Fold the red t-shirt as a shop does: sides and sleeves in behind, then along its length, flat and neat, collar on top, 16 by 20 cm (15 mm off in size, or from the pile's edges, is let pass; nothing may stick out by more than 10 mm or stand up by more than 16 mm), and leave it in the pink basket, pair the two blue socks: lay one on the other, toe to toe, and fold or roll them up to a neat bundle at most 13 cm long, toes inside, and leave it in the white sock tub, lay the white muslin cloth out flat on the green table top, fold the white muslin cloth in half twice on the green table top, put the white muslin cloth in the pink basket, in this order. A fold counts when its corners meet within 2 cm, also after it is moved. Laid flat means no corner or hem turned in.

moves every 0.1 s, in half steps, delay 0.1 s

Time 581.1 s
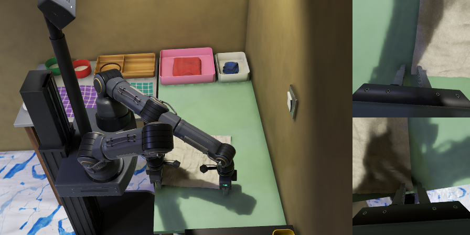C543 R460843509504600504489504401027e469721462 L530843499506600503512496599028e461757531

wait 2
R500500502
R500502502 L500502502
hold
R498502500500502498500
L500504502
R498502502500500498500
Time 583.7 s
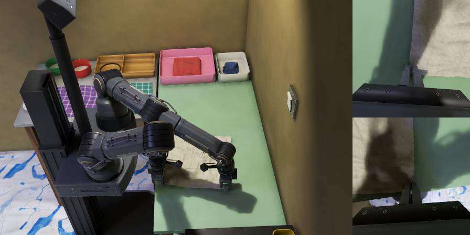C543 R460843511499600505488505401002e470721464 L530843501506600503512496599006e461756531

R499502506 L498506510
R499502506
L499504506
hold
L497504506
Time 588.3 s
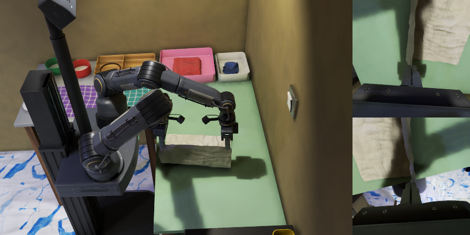C543 R464815544496599488489487401002e468710491 L534815537504599487512513598002e462721549

R505500560494500501500 L507498564494500501500
R506504558494500501500e520526558 L505504564494500501500
R504510558494500501500e520532558 L505510564494500501500
R504516556494500501500 L505516562494500501500
R505522554494500501500 L505522560494500501500
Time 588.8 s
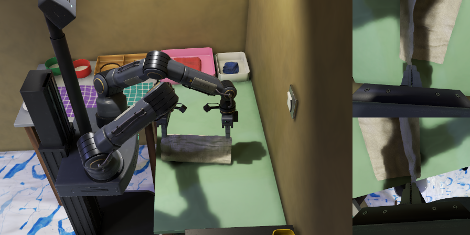C543 R466817559495598482489481402002e473717506 L537816554503598481511518598002e468719560

R505524552494500501500 L506524556492500499500
R503530549494500501500 L505528554492500499500
R504534547494500499500 L505534552492500501500
R503538541494500499500 L504538545492500501500
R504540535492500501500e507548550 L503540541492500501500
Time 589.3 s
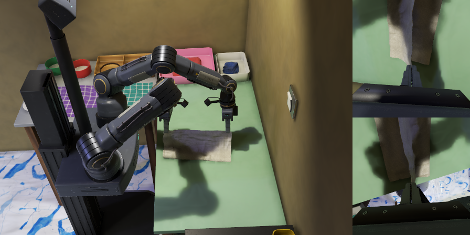C543 R467824572494597476489475404002e474726522 L538824568502597475511525596002e475722570

R501536527494500501500 L501536529494498501500
R500530520496500501500 L500532520496498501500
R500518510498500500500 L500520510498500500500
R499508504 L499508504
hold
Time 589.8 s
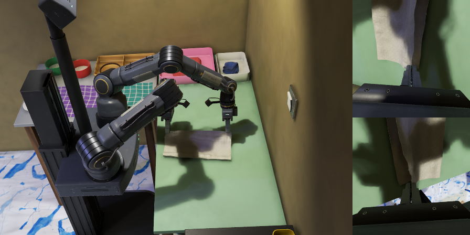C543 R468832578493595471489470405002e475733529 L539832574502596470511529595002e479727575

hold
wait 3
R499498496 L498498498
L499498496
hold
hold
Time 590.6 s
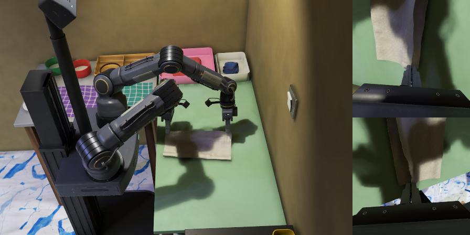C543 R468832577494596471489471405002e475733529 L539832574502596471511529595002e479726575

hold
R498504502498500500500 L498504502498500500500
R497512504496500501500 L500510502496500501500
R497520508496500501500 L500518502494500501500
R498526510496500501500 L500524502494500501500
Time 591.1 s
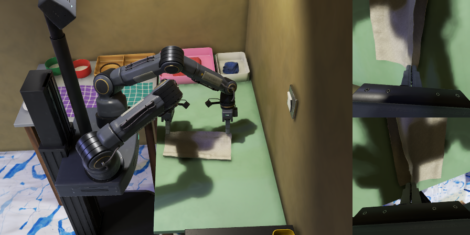C543 R468834578493595469489468406002e475735532 L539834574502595468511531594002e480728577

R499528508496500501500 L498528502494500501500
R499528504496500501500 L498528500
R498524502 L498522500498500500500
R496518499 L498516498
R498508500 L498508498
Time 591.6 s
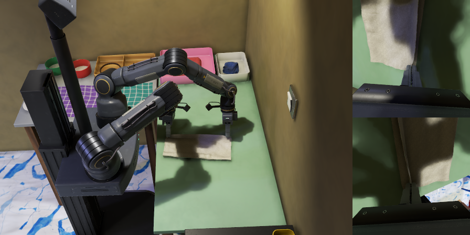C543 R468841580492594466489465407002e474740536 L539841575501594465511534593002e483733579

hold
hold
R498492502
R497486504
R499480508
R500478510498500500500
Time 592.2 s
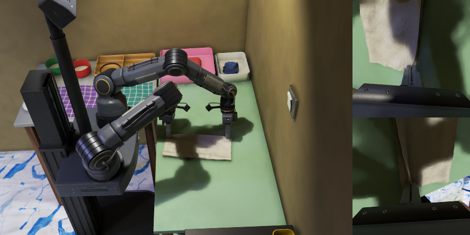C543 R468840580492594466489466407002e474740536 L539841575501594465511534593002e483733579

R501482516492500501500
R500488520486500501500
R499498516486500501500
R498506510490500500500
R499506504494500501500
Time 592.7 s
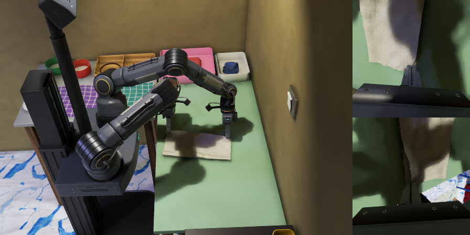C543 R469837585492590458490458410002e470743543 L539841575501594465511534593002e483733579

hold
R498500498500500500500
hold
hold
R498504502
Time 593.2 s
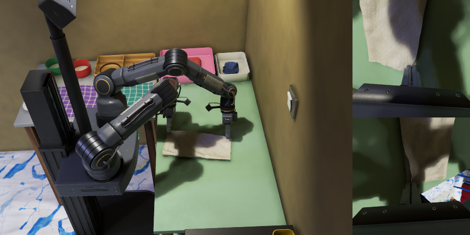C543 R469838585491590457490456411002e470744544 L539841575501594465511534593002e483733579

R499510506500500498507e504518503 L498500500500500498510
R499510506e501516504 L500500502500500498507
R499506506502500500512 L499498504500500500512
R499502506 L499496506
R499500506 L499496504
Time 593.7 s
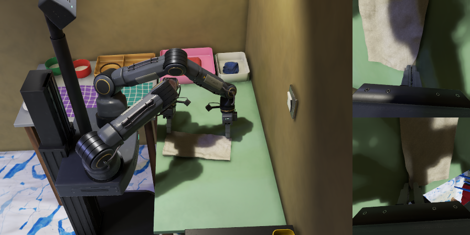C543 R469840587492590457490457410014e470747545 L539841576501594465511534593007e483733579

R499498504 L500496502
R500498502 L498496502
R499496506506500499500 L499494506506500499500
R498492510514500499504 L500490510513500498505
R500482512521500498500 L500480510515500497500
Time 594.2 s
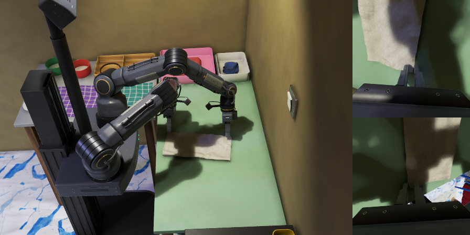C543 R469840589492591460490459409014e470746544 L540840577501595468511532594018e482732578

R500470510521500498510 L500468512517500497505
R501458506523500496500 L499458506521500498500e479474470
R498456500525500496500 L498456498523500498500e476472465
R499472496519500497500 L499470496517500497500e482482474
R499488496 Le494496489
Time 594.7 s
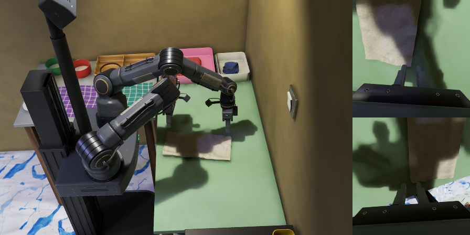C543 R469831590495598479489478403024e473735534 L540832579504599484511516598024e477726571

hold
R498498500 L498498500
R496498497 L496498499500498500500
R496496489500494500500 L488494500502492502500
R498494479504486499500 L479490504504486503500
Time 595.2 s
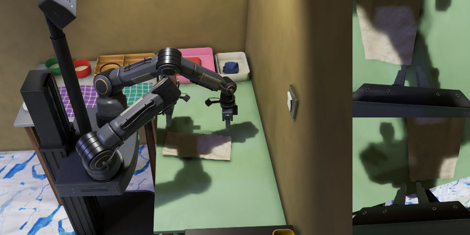C543 R469831590495598480489480403024e473734533 L539831579504599486510514598024e476725570

R497492469506478499500 L468488510505478505500
R497490463509474497500 L459486513505470507503
R496488457511470498500e511476451 L451484513507464507500
R494488454511468498500e512478443 L447484513507464507500
R496490455511466498500e510480445 L447486513506462509500
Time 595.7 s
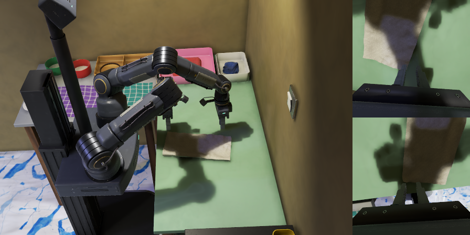C543 R469829581500599486510487401024e475728522 L530828582502600491486509599025e471720565

R496492457511464496500e508480447 L445488512506460509500
R495494460511466496500 L445490510506462509500
R495494460509466497503 L444492508507462507500
R496496465509464497500 L444496508505462507500
R496498467509464497500 L444498506503462507500
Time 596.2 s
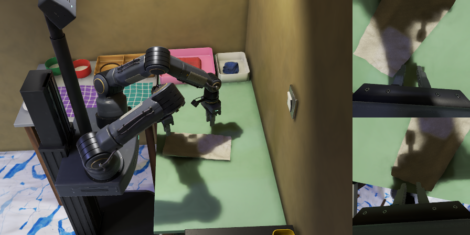C543 R468827571505600497541495409024e476723509 L516826585497600496452502588027e464716559

R496500467506462499500 L444500506501464506500
R495502469504462499500 L442500504497464504500
R495504469504462499500e507506459 L441502502498462502500
R495504471504460499500e507508459 L441504502498462502500
R495504471504460499500e505508460 L439504499497462504500
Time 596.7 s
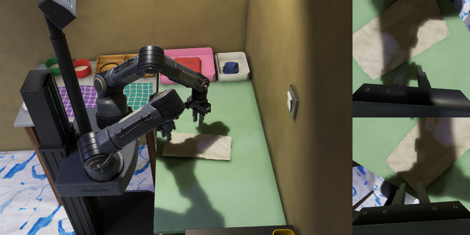C543 R467828562506600504569499428027e478723498 L501827586495600494425501566027e459712557

R494504475504460499500e504506464 L439504501497462504500
R496506477504460499500e504508464 L435506498497462504500
R498506477504460499500e502506466 L434506496497464504500
R496508479502462498500e504510468 L432508496498464502500
R496508479500460498500 L428510495498466500500
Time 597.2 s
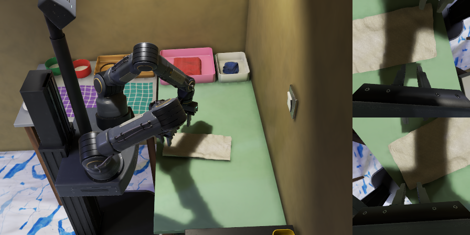C543 R467829556505599510590500457027e478724489 L486828586495599489408500538027e454708557

R495508483500462500500 L426514493500468500500
R498508487500466500500 L432514492500472502500
R497508491500472500500 L445512492500478502500
R497506493500480500500 L458508495500484500500
R499504496500490500500 L474504495500490500500
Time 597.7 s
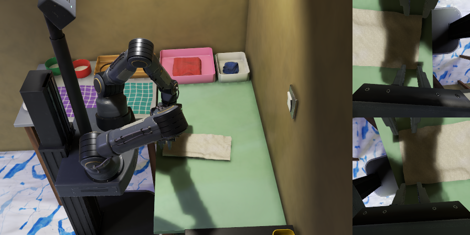C543 R466832552501599512599500486027e479727485 L469832584498599488401500514027e451705558

R498500498500496500500
L498500500500500500500
hold
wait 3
L498500502
hold
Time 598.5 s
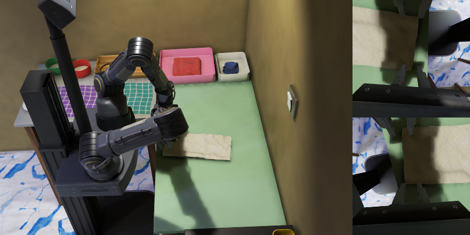C543 R466832552501599512599500489027e479727484 L467832583498599488401500511027e451704558

hold
L498500500
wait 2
R495512507
R490524512500500498500
R487532514501500496500
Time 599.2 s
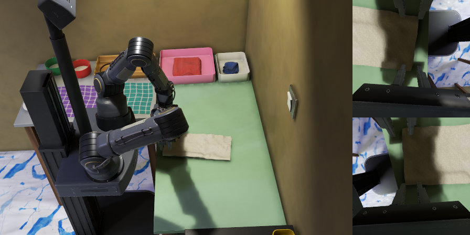C543 R465835553501599512599500489027e481728487 L467832583498599488401500511027e451705558

R487530514
R487530514501500496500e513524531
R490526512e511524526
R493518507e507516518
Re501504508
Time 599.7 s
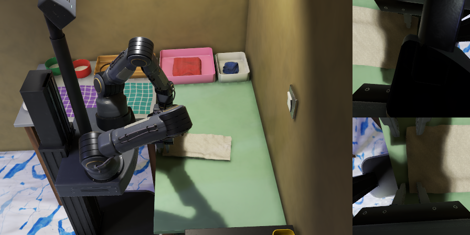C543 R463842556504599512599498489027e483733494 L467832583498599488401500511027e451705558

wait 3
R498500500
hold
hold
R498500500
R498502500
hold
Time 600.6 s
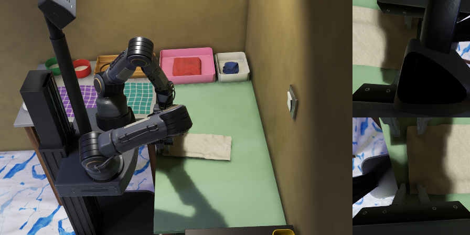C543 R463842556504599512599498489027e483733494 L467832583498599488401500511027e451705558

hold
R498500502
R498502502
hold
hold
hold
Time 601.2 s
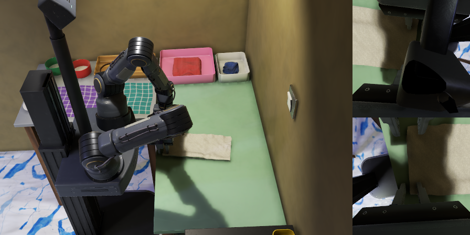C543 R463843556504599512599498489027e483733495 L467832583498599488401500511027e451705558

R498500498
R499500496
R499500494
R497502491
R497502491
R497502493
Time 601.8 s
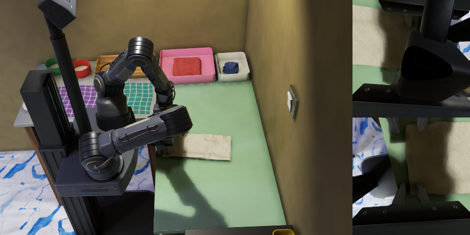C543 R463843555504599512599497489027e483733493 L467832583498599488401500511027e451705558

R497500493
R497500491
R497502493
hold
hold
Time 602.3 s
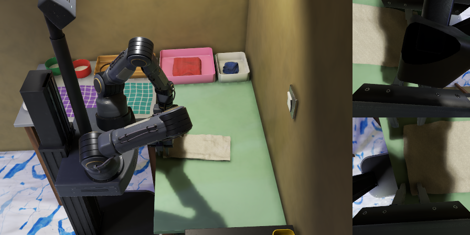C543 R463843554504599512599497489027e483733493 L467832583498599488401500511027e451705558

R498500500498502500500 L497512495501500496500
L495524493499500494500
R498502500500500500500 L492530490499500494500
L494528491499500494500
L492528490499500492500
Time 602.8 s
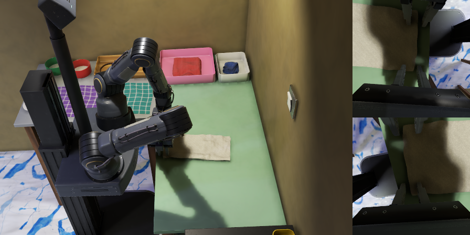C543 R463843553504599512599497489027e483733493 L466838582502599488401504511027e456707560

L491526492499500492500
L495516495
hold
hold
hold
L498500500
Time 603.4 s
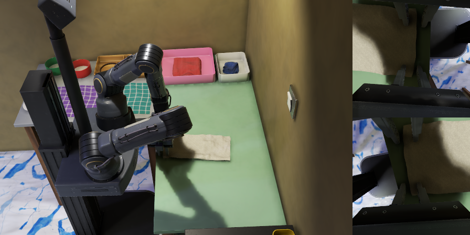C543 R463843553504599512599497489027e483733493 L466842581506599487401507511027e459712557

L498502500
L498504500
hold
L500502500
L500504498
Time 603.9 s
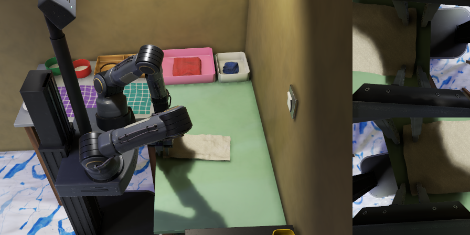C543 R463843553504599512599497489027e483733493 L466842580506599487401507511027e460713557

hold
L498502500
L498504500
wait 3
R498502500498500498500
R498502500499500492500 L498502500498500498500
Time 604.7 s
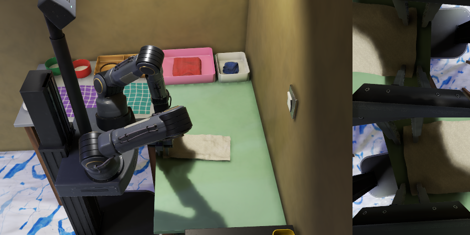C543 R463843553505599512599496489027e483733493 L466843580506599487401507511026e460713556

R500502500500500490497 L500502500498500498497
R500504500 L500502500498500498500
R502504500499500496493 L502502500498500498493
R504504499 L504502499499500496500
R508502499499500496496 L506502499501500496496
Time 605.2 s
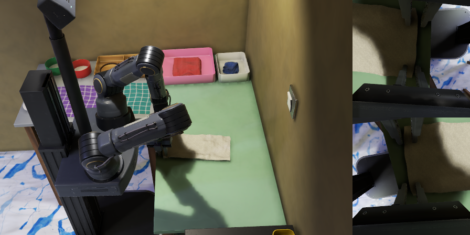C543 R462843553509599511599492489021e483732495 L466843580507599486401509511020e460714556

R510502500 L508502499501500496500
R510502500499500494496 L506500499499500496495
R508502499 L508500499499500494500
R506502499499500492495 L504502501499500494497
R508502499499500492500 L502502500499500494500
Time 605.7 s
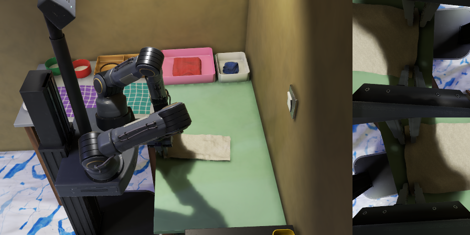C543 R464843553512599511599489489008e482732496 L467843580511599486401512511009e460714555

R506502499499500492497 L502502498499500494497
R508502499499502492500 L504502499499500492500
R504500501499500494500
R502502500
R502502500500500498500 L500502500
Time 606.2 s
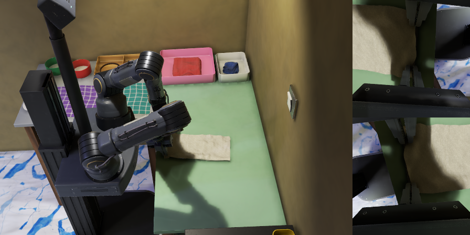C543 R465843553517598510598484489002e482731498 L468843580515598486402517511006e459716552

R500502500
hold
L500502500500500500490
hold
hold
hold
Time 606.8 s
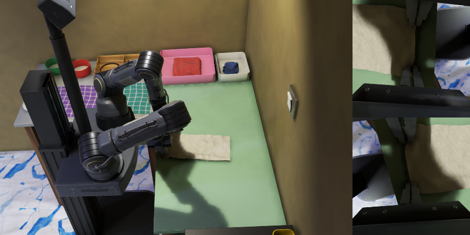C543 R465843553517598510598484489002e482731498 L468842580515598486402517511002e459716552

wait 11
R500504500
hold
R500502500
hold
hold
hold
hold
hold
hold
hold
hold
hold
R500504500
hold
R500502500
hold
hold
hold
hold
hold
hold
hold
hold
R500504500
hold
R500502500
hold
hold
hold
hold
hold
hold
hold
R500504500
hold
R500502500
hold
hold
R500498500506500501500
R500496500512498500500
R500496500514498501500
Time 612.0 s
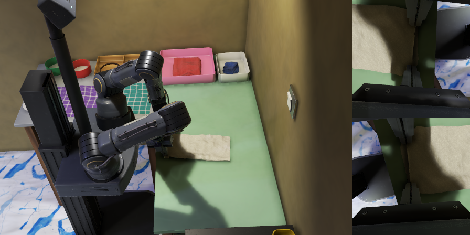C543 R465843553517598514598485488002e482732495 L468843580515598486402517511002e459716552

R498496502514498501500
hold
R496498499504498501500
hold
hold
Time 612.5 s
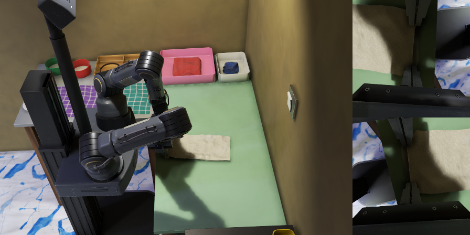C543 R465842553516596521598486489002e483732491 L468843580515598486402517511002e459716552

hold
L498502500506500499500
L498502500513498498500
L498502500515498497500
L498502500515498497510
L500502500511498498507
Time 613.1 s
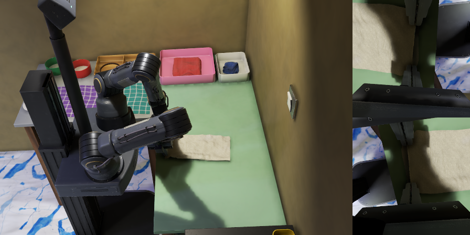C543 R465842553516596521598486489002e483732491 L468842580517598493402518512002e454716546

L502502500504498499511
L504502501
L504500501
hold
hold
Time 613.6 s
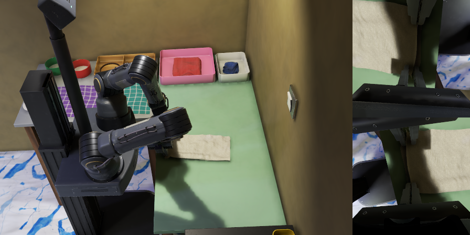C543 R465842553516597521598486489002e483732491 L469842580518598496402518511013e453716546

hold
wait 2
R498500498
R499500494
R497500491
R497500491
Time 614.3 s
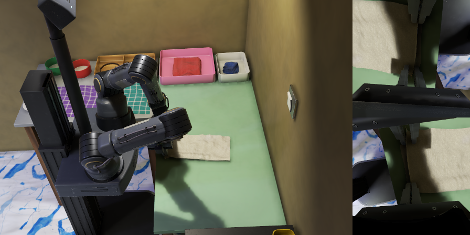C543 R465842552516596521598486489002e483732490 L469842580518598496402518511013e453716546

R497498491
R497498493
hold
R498500498
hold
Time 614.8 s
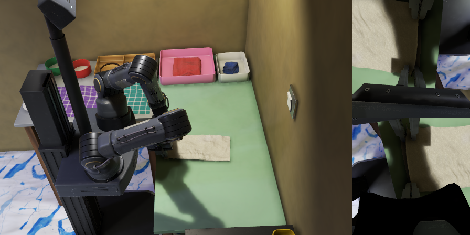C543 R465842551516596521598486489002e482732489 L469843580518598496402518511013e453716546

hold
L498496500
L498494500500500502507
L492494501501500506500
L484496501502500511515
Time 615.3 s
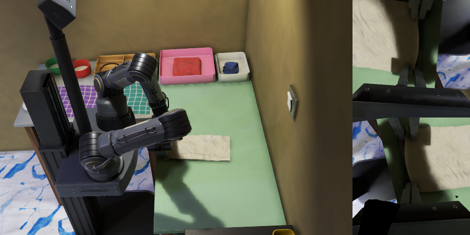C543 R465842550516596521598486489002e482732488 L469842580515599497402516511013e454713549

L478498500504500513500
L478500498504500513500
L488502498503500509500
L494502499
L498502500
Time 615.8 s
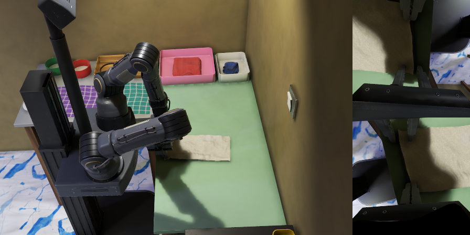C543 R465842550516596521598486489002e482732488 L465842580507600499401507511028e455709556

L498502500
hold
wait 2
L498500502
L498502502
L498504502
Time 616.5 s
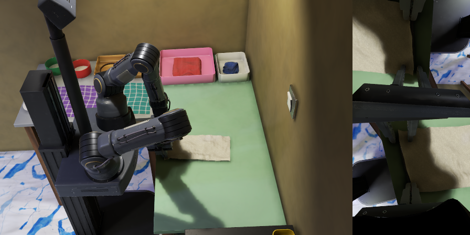C543 R465842550516596521598486489002e482732488 L465842580507600499401507511028e456710555

hold
L498502500
L500504500
hold
L500504500
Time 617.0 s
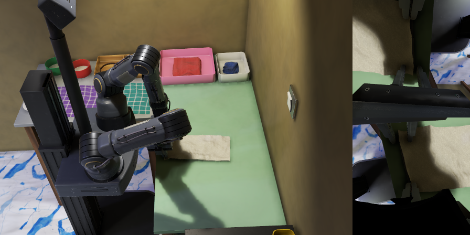C543 R465842550516596521598486489002e482732488 L465843580507600499401507511028e456711555

hold
hold
L500504500500500498497
L502502500
L502502498501500496493
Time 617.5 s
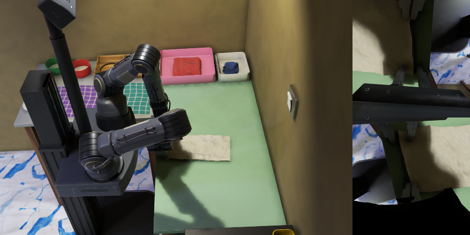C543 R465842550516596521598486489002e482732488 L465843580507600499401507511028e456711555

L506502499
L506502499499500496497
L506502499499500496500
L506502499499500496494
L508500499499500494500
